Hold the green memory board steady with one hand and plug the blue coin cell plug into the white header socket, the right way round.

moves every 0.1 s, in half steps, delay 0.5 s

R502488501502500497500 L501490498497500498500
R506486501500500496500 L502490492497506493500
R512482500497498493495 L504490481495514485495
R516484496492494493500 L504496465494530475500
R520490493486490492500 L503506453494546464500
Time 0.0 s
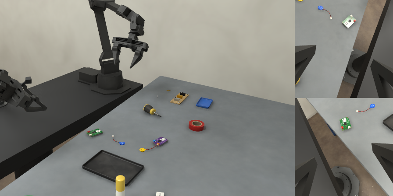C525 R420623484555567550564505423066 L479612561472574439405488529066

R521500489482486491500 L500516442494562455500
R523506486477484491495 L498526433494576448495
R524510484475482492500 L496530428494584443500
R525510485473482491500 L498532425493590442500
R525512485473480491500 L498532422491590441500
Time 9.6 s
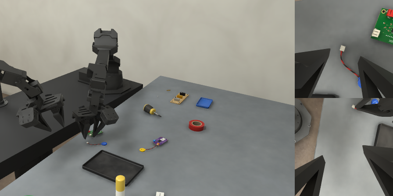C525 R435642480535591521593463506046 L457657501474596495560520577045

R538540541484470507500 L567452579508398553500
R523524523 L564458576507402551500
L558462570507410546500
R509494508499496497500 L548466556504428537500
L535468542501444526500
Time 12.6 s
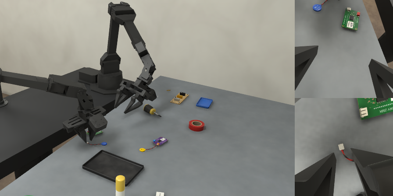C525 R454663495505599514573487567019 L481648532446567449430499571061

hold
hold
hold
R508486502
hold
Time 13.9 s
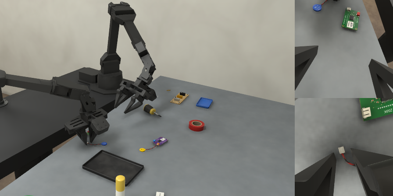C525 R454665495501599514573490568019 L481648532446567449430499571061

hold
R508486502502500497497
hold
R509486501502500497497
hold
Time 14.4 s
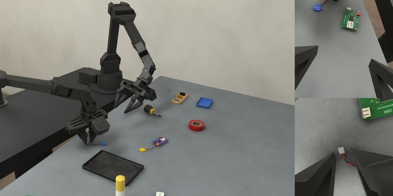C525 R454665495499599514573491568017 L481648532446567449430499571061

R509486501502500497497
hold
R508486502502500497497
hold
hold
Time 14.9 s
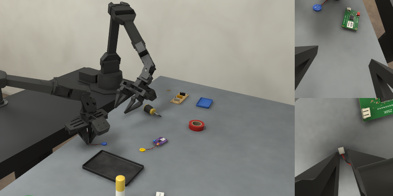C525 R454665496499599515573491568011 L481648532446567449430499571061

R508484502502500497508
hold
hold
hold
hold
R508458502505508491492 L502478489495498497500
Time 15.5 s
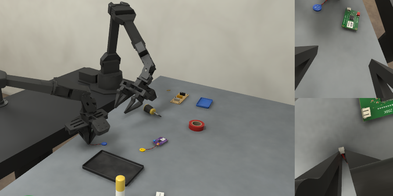C525 R454665495499599515573491568005 L481648532446567449430499571061

R509432501508518486500 L499484483
R508408502513534482500 L492486474
R510382503518550478500 L484484467494500499500
R510364503523564477500 L478484463494502499500
R505356503528572477500 L473484463494502499500
R496356502531576479500 L470486461
R485362502535576481500 L466488459494500499500
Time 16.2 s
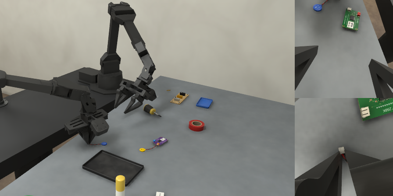C525 R454664495501599516578489562005 L480648532447567448430499571061

R465398496531576491500 L465492458
R447442492528574503500 L465492458
R444508492523574516500 L466496459
R453556500521574524500 L468498460
R481568517520574521500 L469506463497500501500
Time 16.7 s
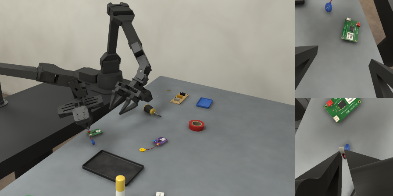C525 R454646496519595524596477516005 L475647526447566448430500572061

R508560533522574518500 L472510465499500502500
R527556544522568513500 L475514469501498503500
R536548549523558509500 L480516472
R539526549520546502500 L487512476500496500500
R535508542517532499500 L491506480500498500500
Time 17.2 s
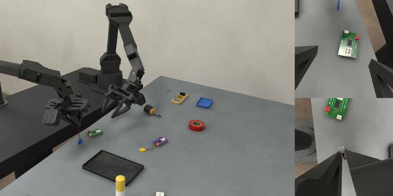C525 R445650495522594527592489462005 L469649520446566447430501572061

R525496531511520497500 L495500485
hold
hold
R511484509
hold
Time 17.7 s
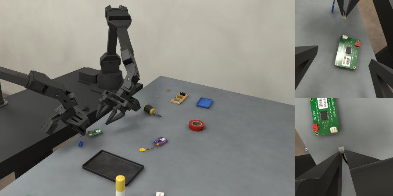C525 R450661502525592529571503429005 L465653517446567449430498571061

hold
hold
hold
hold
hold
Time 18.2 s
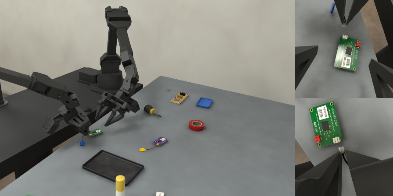C525 R451661503526592530568505426005 L464654517446567449430497571061

hold
hold
hold
hold
hold
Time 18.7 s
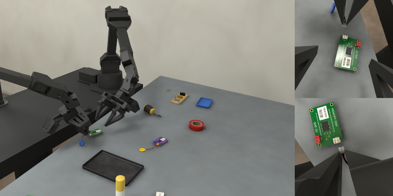C525 R451661503526592530568505426005 L464654517446567449430497571061

hold
hold
hold
hold
hold
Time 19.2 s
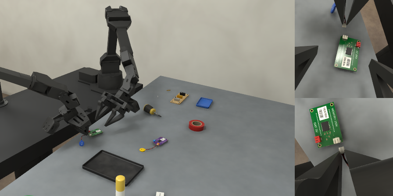C525 R451661503526592530568505426005 L464654517446567449430497571061

hold
hold
hold
hold
hold
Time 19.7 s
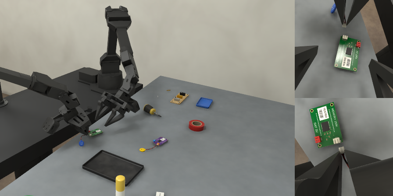C525 R451661503526592530568505426005 L464654517446567449430497571061

hold
L501488491
hold
hold
hold
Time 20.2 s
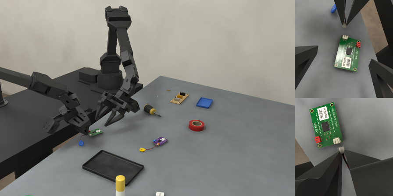C525 R451661503526592530568505426005 L464654517446567449430497571061

hold
hold
hold
hold
hold
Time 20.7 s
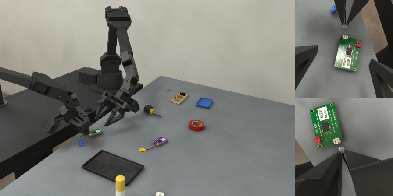C525 R451661503526592530568505426005 L464654517446567449430497571061

hold
hold
hold
hold
hold
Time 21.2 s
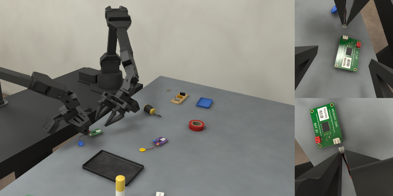C525 R451661503526592530568505426005 L464654517446567449430497571061

hold
hold
hold
hold
hold
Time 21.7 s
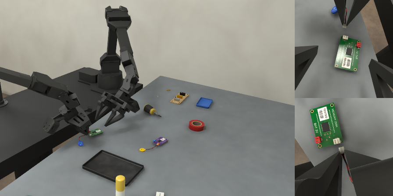C525 R451661503526592530568505426005 L464654517446567449430497571061

hold
hold
hold
hold
hold
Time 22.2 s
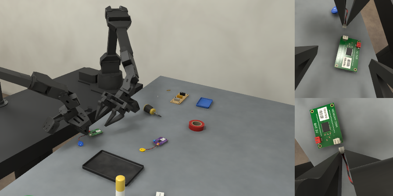C525 R451661503526592530568504426005 L464654517446567449430497571061

hold
hold
hold
hold
hold
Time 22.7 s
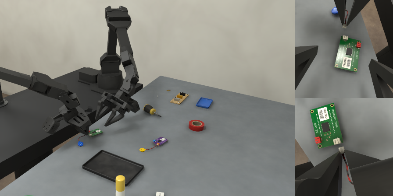C525 R451661504526592530568504426005 L464654517446567449430498571061

hold
hold
hold
hold
hold
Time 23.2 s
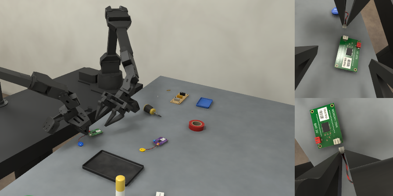C525 R451661504526592530568504426005 L464654516446567449430498571061

hold
hold
hold
hold
hold
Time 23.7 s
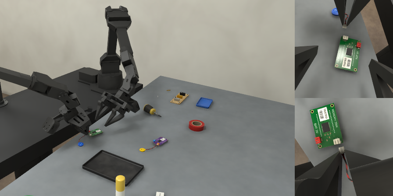C525 R451661504526592530568504426005 L464654516446567449430498571061

hold
hold
hold
hold
L497498498499498502493
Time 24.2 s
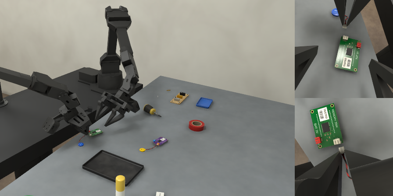C525 R451661504526592530568504426005 L464654516446567449430498571061

L493508500
L488516500502498501492
L486524501503500502500
L482528499503500502500
L482532499503500502500
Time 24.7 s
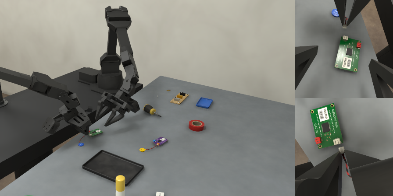C525 R451661504526592530568504426005 L464654516446567449430498571055

L483532497
L488530497502498501500
L489524498502498501500
L494516499
L494508499
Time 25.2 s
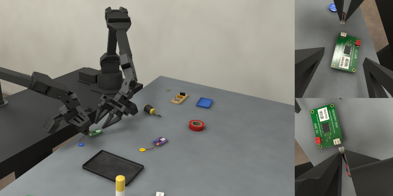C525 R451661504526592530568504426005 L462659517446567450429495571047

hold
hold
L497502498500500500497
L497502498500500500496
hold
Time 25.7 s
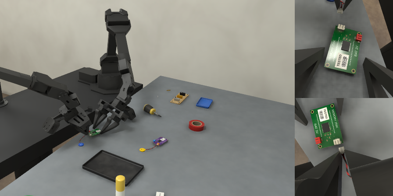C525 R451661504526592530568504426005 L461664517446568451429494570047

L498502499500500500497
hold
L498502499500500500497
hold
L499502497500500500497
hold
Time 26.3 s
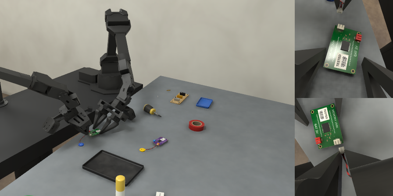C525 R451661504526592530568504426005 L461664517445568451429493570042

L499502497500500500497
hold
L499502497500500500497
hold
hold
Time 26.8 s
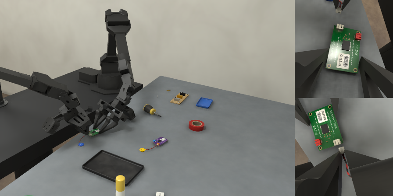C525 R451661504526592530568504426005 L460664517445568451429493570037

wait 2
R505488503499500497500 L499504497500500500493
R504490505 L501506498
R501494505496500500500 L499508497500500500493
R499496509494498499500
R497498510493498500500
R497498512493500500500
R497496512494500499500
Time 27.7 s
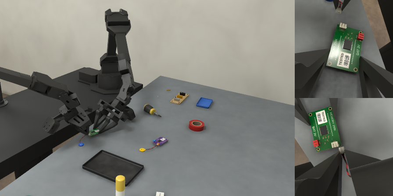C525 R451661503527592529568504426005 L460664517445568451429493570034

R500494512496500500500
hold
hold
hold
hold
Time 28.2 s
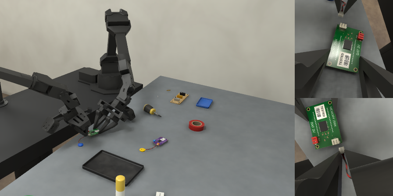C525 R450663504525594525567502426005 L460664517445567451429493570034

R508486510499500497500
R510488511
R509488512497498498500
R509488512496498500500
hold
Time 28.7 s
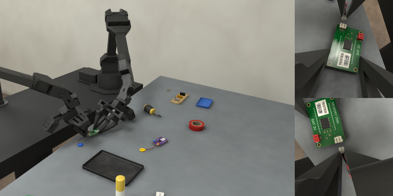C525 R449664504524594523567501426005 L460664517445567451429493570034

R507488509
hold
hold
R508484507501500498500
R508484507498500499500
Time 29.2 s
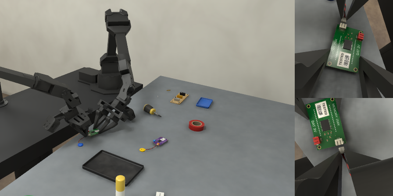C525 R450664505523595521568500426005 L460664517445567451429493570034

R508484507497500501500
R507484509497500501500
hold
hold
hold
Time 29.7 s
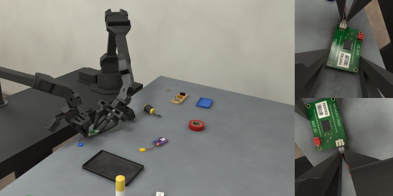C525 R450665505522596520568500426005 L460664516445567451429493570034

hold
hold
hold
hold
R507486509
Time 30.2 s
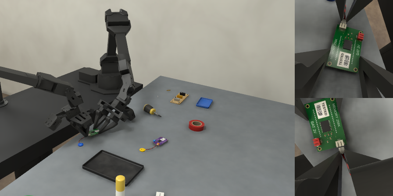C525 R450665505520596517568499426005 L460664516445567451429493570034

hold
R506486510
hold
R507486511
hold
R507486511
R509486512
R507484516502498497500
R508484519
R507482520505498496500
hold
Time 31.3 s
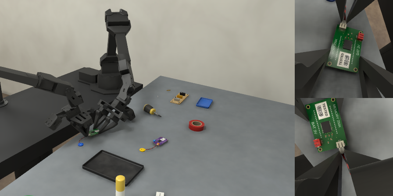C525 R450665505520596517568499426005 L460664516445567451429493570034

hold
R505480515503498495500 L498494496498500499490
R504478512 L492482493496502500500
R505480515 L489478491
R507484520 L487476490493502500500
